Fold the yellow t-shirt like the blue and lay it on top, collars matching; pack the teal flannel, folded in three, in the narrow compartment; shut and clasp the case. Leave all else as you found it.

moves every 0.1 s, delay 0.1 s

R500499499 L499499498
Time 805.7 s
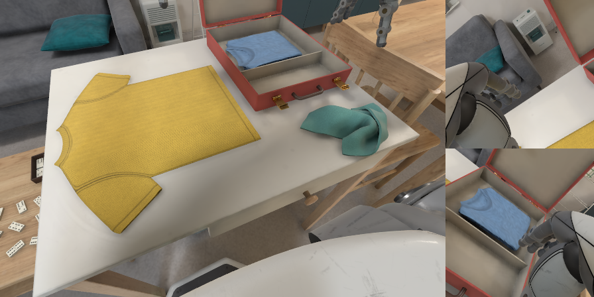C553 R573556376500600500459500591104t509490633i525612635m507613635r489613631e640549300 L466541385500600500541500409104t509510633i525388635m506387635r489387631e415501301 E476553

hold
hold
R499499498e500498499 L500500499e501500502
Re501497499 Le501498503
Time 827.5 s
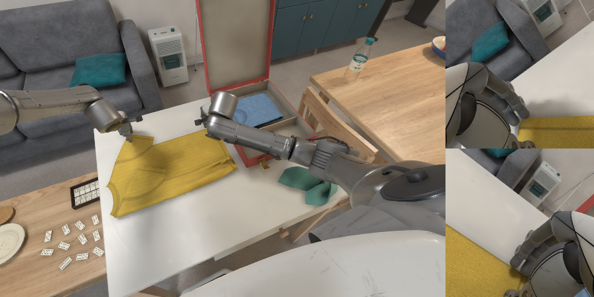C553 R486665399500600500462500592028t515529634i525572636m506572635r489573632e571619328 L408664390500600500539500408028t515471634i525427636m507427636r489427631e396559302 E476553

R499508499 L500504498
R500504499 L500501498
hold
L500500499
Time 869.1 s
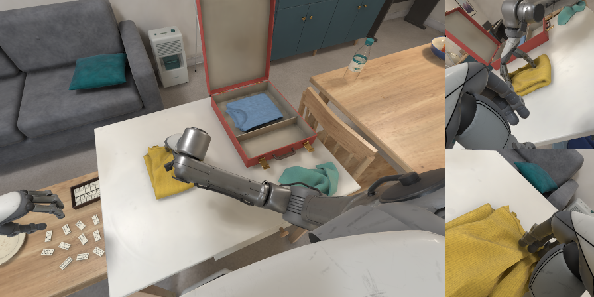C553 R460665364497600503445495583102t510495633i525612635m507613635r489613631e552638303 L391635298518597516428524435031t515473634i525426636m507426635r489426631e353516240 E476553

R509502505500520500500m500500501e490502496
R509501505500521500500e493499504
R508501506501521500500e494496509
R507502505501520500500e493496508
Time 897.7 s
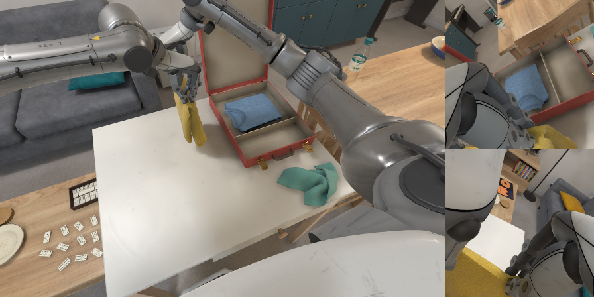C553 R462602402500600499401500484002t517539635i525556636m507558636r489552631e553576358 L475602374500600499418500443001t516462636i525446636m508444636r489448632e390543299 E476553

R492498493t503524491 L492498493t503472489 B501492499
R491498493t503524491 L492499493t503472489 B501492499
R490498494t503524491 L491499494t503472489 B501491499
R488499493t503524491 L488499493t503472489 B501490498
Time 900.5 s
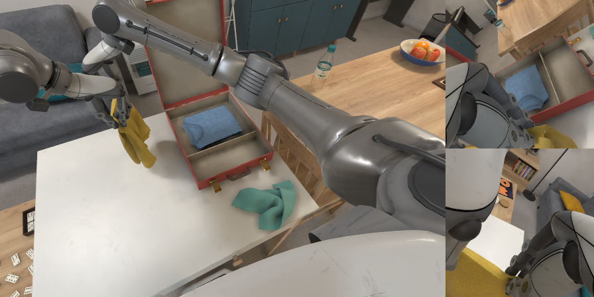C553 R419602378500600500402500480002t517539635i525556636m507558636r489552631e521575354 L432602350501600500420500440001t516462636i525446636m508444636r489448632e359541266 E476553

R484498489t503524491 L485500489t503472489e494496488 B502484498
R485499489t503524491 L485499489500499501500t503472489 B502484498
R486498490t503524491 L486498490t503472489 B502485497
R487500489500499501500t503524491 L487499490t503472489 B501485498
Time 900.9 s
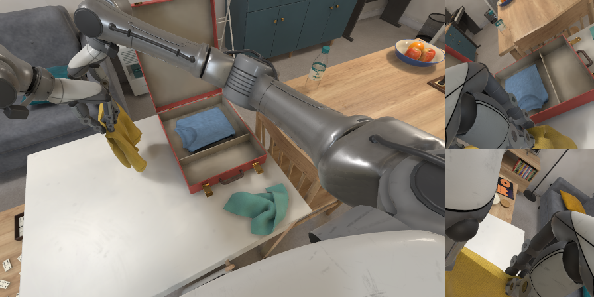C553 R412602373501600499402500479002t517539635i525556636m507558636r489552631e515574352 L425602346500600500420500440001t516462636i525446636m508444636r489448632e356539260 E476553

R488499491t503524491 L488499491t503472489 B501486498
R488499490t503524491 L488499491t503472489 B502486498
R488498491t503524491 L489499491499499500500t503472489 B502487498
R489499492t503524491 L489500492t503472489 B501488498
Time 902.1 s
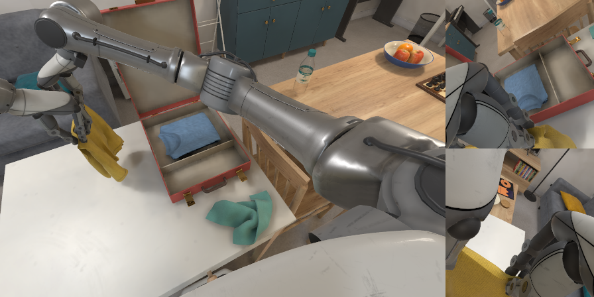C553 R398603365500600499403500477002t517539635i525556636m507558636r489552631e503572347 L411602337500600499421500439001t516462636i525446636m508444636r489448632e351538247 E476553

R498499497t503524491 L498499497t503472489 B500496499
R499499497t503524491 L499499497t503472489
Rt503524491 L500499498t503472489 B500499500
Rt503524491 Lt503472489
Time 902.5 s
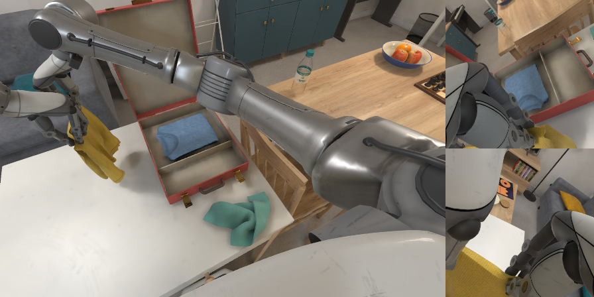C553 R396602364500600499403500477002t517539635i525556636m507558636r489552631e501571346 L410602336500600499422500438001t516462636i525446636m508444636r489448632e350538245 E476553

Rt503524491 Lt503472489
Rt503524491 Lt503472489
Rt503524491 Lt503472489
Rt503524491 Lt503472489
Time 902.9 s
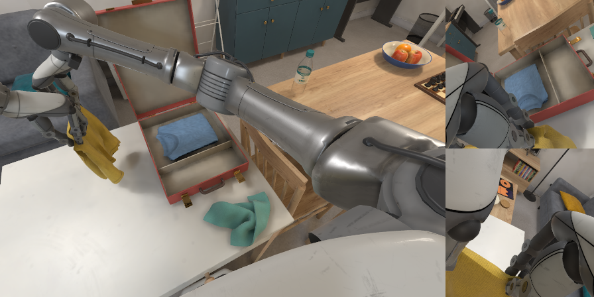C553 R396602364500600499403500477002t517539635i525556636m507558636r489552631e501572346 L410602337500600499422500438001t516462636i525446636m508444636r489448632e351538245 E476553

Rt503524491 Lt503472489
Rt503524491 Lt503472489
Rt503524491 Lt503472489
Rt503524491 Lt503472489
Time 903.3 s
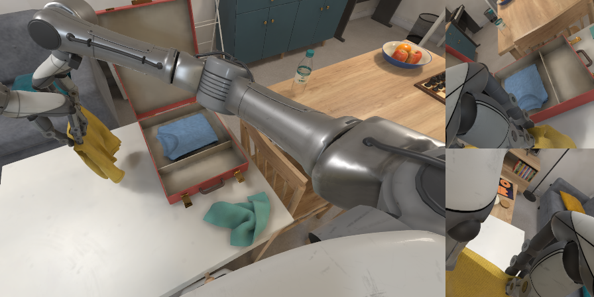C553 R396602364500600499403500477002t517539635i525556636m507558636r489552631e501572346 L410602337500600499421500438001t516462636i525446636m508444636r489448632e351538246 E476553

Rt503524491 Lt503472489
Rt503524491 Lt503472489
Rt503524491 Lt503472489
Rt503524491 Lt503472489
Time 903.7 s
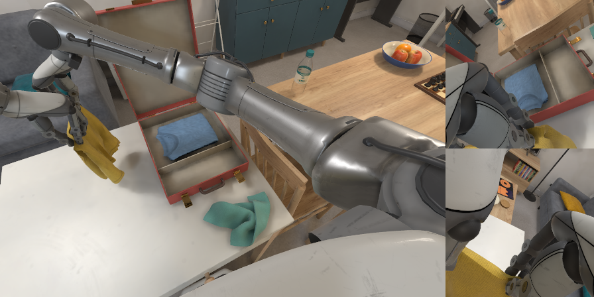C553 R396602364500600499403500477002t517539635i525556636m507558636r489552631e501572346 L410602337500600499421500438001t516462636i525446636m508444636r489448632e351538246 E476553

Rt503524491 Lt503472489
Rt503524491 Lt503472489
Rt503524491 Lt503472489
R502499500t503524491 L502499500t503472489
R503498502t503524491 L503498502t503472489
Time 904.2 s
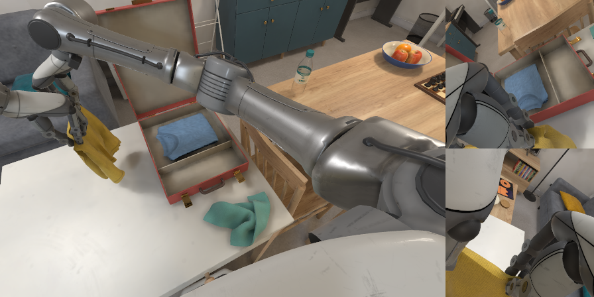C553 R396602364500600499403500477002t517539635i525556636m507558636r489552631e501572346 L410602337500600499421500438001t516462636i525446636m508444636r489448632e351538246 E476553

R506497505t503524491 L505498505t503472489
R508497509t503524491 L508497509t503472489
R511496513t503524491 L511496513t503472489
R514496517t503524491 L514496517t503472489
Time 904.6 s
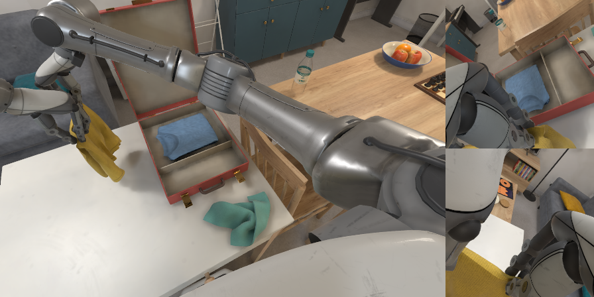C553 R398602367500600499403500477002t517539635i525556636m507558636r489552631e503571347 L412602340501600499421500438001t516462636i525446636m508444636r489448632e352539250 E476553

R516496519t503524491 L516496519t503472489
R518497519t503524491 L518497519501500501500t503472489
R520497519501500500500t503524491 L520497519t503472489
R521497518t503524491 L521498518t503472489
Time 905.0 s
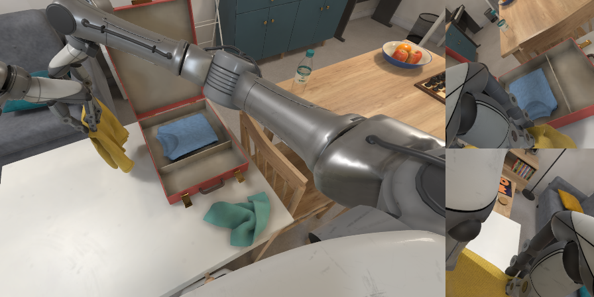C553 R404601374500600499403500477002t517539635i525556636m507558636r489552631e507570350 L418601347500600499421499438001t516462636i525446636m508444636r489448632e355540259 E476553

R522498518t503524491 L521498517t503472489
R522499517t503524491 L522499516t503472489e512503523
R522500516t503524491 L522501516t503472489e513502523
R522501515t503524491 L523502515t503472489e514502523
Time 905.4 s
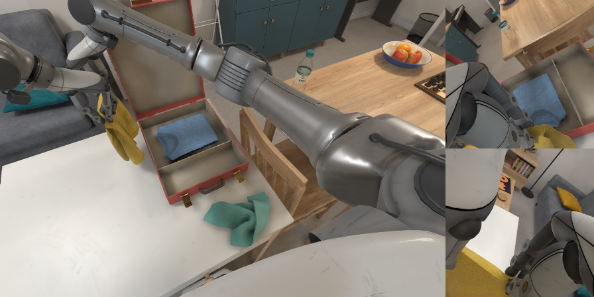C553 R412601382500600500403500477002t517539635i525556636m507558636r489552631e513571352 L426601355500600499421499438001t516462636i525446636m508444636r489448632e360541268 E476553

R523502515t503524491 L523502515t503472489
R523502514t503524491 L523502514t503472489
R524504513t503524491 L523504513t503472489
R524506512t503524491 L524506512t503472489
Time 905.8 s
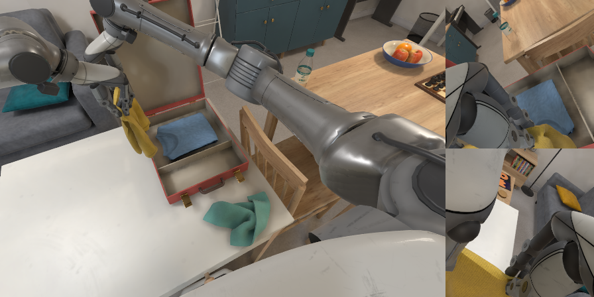C553 R421601388500600500403500477002t517539635i525556636m507558636r489552631e520572354 L435602361500600499421499438001t516462636i525446636m508444636r489448632e366541276 E476553

R523509512t503524491 L523509511t503472489
R521512510t503524491 L522512509t503472489
R521514509t503524491 L520515508501500500500t503472489
R520516507t503524491 L519516508t503472489
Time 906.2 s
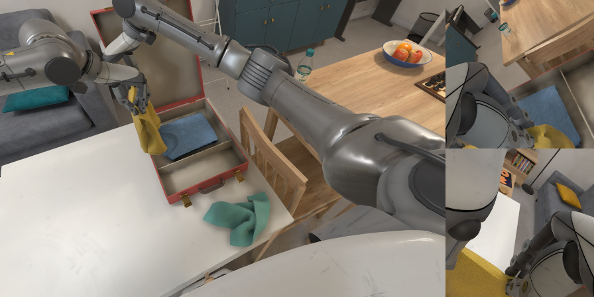C553 R429605393500600500403500477002t517539635i525556636m507558636r489552631e524574355 L443605365500600499421499438001t516462636i525446636m508444636r489448632e370544282 E476553

R519516508t503524491 L519517508t503472489
R519516508t503524491 L519517507500500500500t503472489
R519516508500500501500t503524491 L519517508500500501500t503472489e518509517
R520517508t503524491 L519516508500500501500t503472489
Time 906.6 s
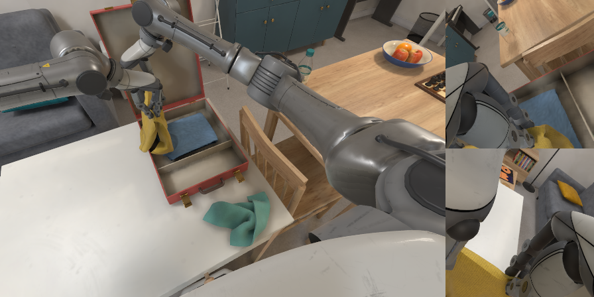C553 R438613397500600500403500477002t517539635i525556636m507558636r489552631e532579355 L451613370500600499421499438001t516462636i525446636m508444636r489448632e377550289 E476553

R520516508500500502500t503524491 L520516508500500501500t503472489
R519517508t503524491 L519517507499500501500t503472489
R518516508500500501500t503524491 L519517508t503472489
R519516508500500501500t503524491 L518516508500500502500t503472489
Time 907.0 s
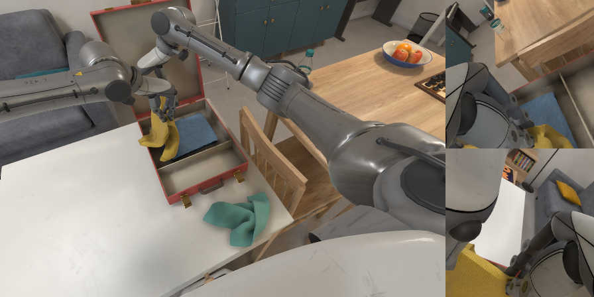C553 R445621401498600500403498477002t517539635i525556636m507558637r489552631e537583354 L459621373498600498421497439001t516462636i525446636m508444636r489448632e384554295 E476553

R519516508499500502500t503524491 L518516508t503472490
R519517508t503524491 L518516508500500501500t503472490
R518517508500500501500t503524491 L518517507500500501500t503472489
R518516508500500501500t503524491 L518517507499499501500t503472489
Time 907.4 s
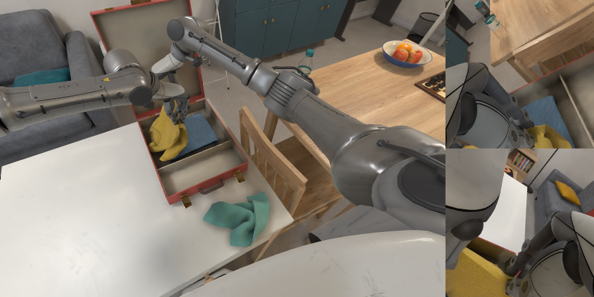C553 R453628405495600499403495477002t517539635i525556636m507558637r489552631e542587353 L466628377496600497421495439001t516462636i525446636m508444636r489448632e392559300 E476553

R519516508500501501500t503524491e507502499 L518517507499499501500t503472489
R519516507500500502500t503524491 L519517508500500502500t503472489
R518517507500500502500t503524491 L518517508500500502500t503472489
R518518507500500502500t503524491 L518517507t503472489
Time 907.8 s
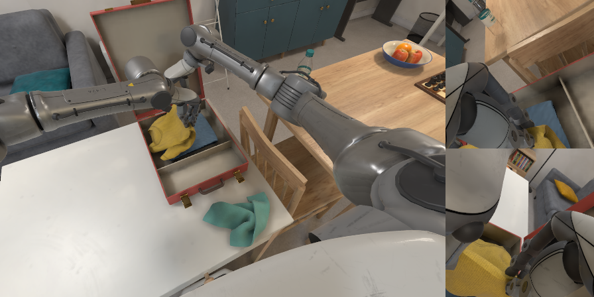C553 R460636408493600498403493477002t517539635i525556636m507558637r489552631e546589353 L474636381494600495421492439001t516462636i525446636m508444636r489448632e402564304 E476553

R517517508500500502500t503524491 L517518507499500501500t503472489
R517518507500500502500t503524491 L517518506499500502500t503472489
R517518507499500502500t503524491 L516518506499500502500t503472489
R517518507499500502500t503524491 L516518507500500502500t503472489e531509508
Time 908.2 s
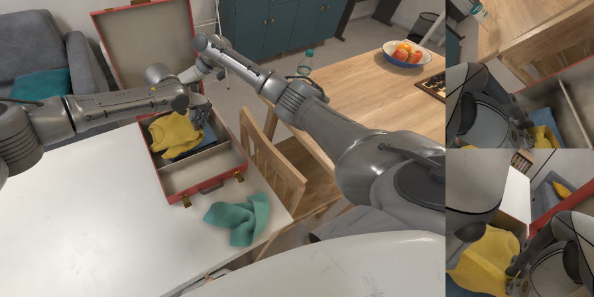C553 R467644412490599498403490477002t517539635i525556636m507558637r489552631e548591351 L481644384492599493422489439001t516462636i525446636m508444636r489448632e413568307 E476553

R516518506500500502500t503524491 L516518507500500502500t503472489
R515518505500501502500t503523491 L516517506499500502500t503472489
R514517505t503523491 L514516505499500502500t503472489
R512514504500500501500t503524491 L512514504t503472489
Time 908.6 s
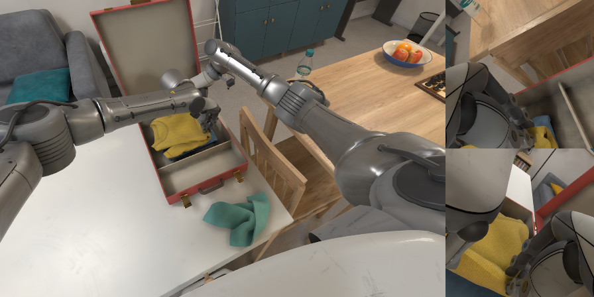C553 R474651415486599497403486478002t517539635i525556636m507558637r489552631e547592351 L487652388489599491422486439001t516462636i525446636m508444636r489448632e425572309 E476553

R508510503500500501500t503524491 L508511503500500501500t503472489
R505506501t503524491 L505506501t503472489
R503502499t503524491 L503503499t503472489
Rt503524491 Lt503472489
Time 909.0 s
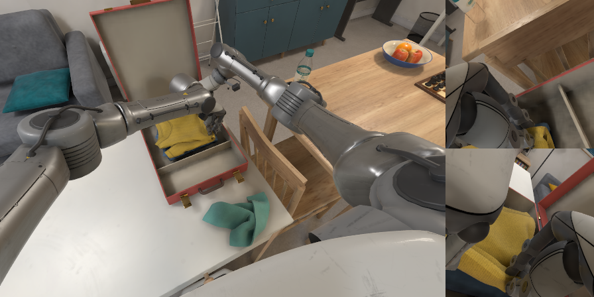C553 R477656417485599496404485478002t517539635i525556636m507558637r489552631e546592351 L490656389488599490422484439001t516462636i525446636m508444636r489448632e431574309 E476553

R501499498t503524491 Lt503472489
Rt503524491 Lt503472489
Rt503524491 Lt503472489
Rt503524491 Lt503472489
Rt503524491 Lt503472489
Rt503524491 Lt503472489
R500498498500500501500t502521492i497487495m499492496r500501500 Lt503474491i497513495m498507497r500499500
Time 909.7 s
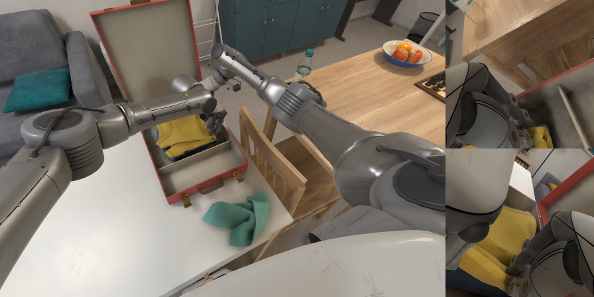C553 R477656417485599496404485478002t517539635i525556636m507558637r489552631e546592351 L491656390488599490422484439001t516462636i525446636m508444636r489448632e432575310 E476553

R499499498t501511496i499497498m500500498r500508501 Lt501487495i500501499m499498499r500492500
Rt499497499i499509500m500509499r500516500 L500499499t499502498i500488500m499488500r500482501
Rt499492500i500512499m500512499 Lt499508498i500483500m500487499r500487500
Rt498490500i499514499m500511499 Lt498511499i499488497m500487499r500491499
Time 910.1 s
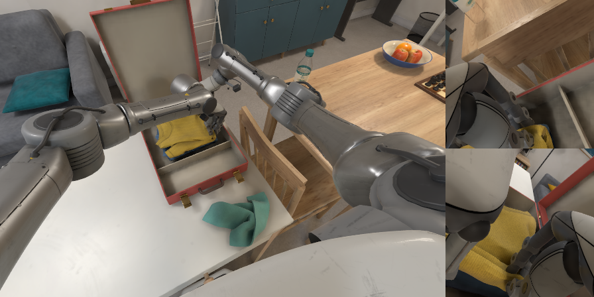C553 R477656417484599496404484478012t516537634i525563636m506566635r489565631e545592351 L491657390488599490422484439012t516464634i525437636m506434635r489433632e432575309 E476553

Rm500506500r500506500 Li500489499m500493500r500495499
Rt500498500i500504500m500502500 Lt500503500i500496500
Lm500494502
R500498498i500499500 L501499498500500501500m500494502
